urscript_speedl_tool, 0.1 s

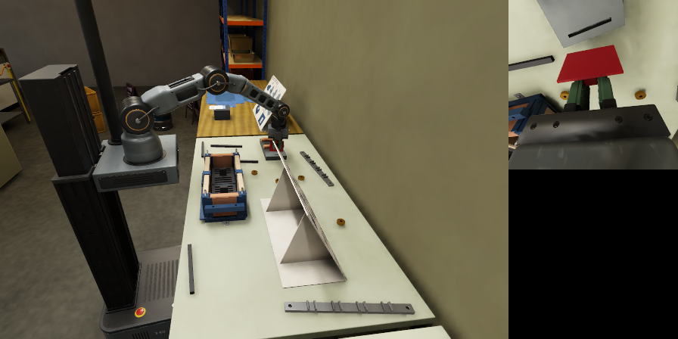R 121 579 1211, 0 100 6, 100 1 -3, 16. Base. Camera 682, 1 51 86, 100 -2 0

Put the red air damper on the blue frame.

speedl(in_tool([-0.090, -0.015, -0.034, -0.02, -0.04, 0.58]), a=5)
rq_move(255)
set_base([0.000, 0.000, 0.00])
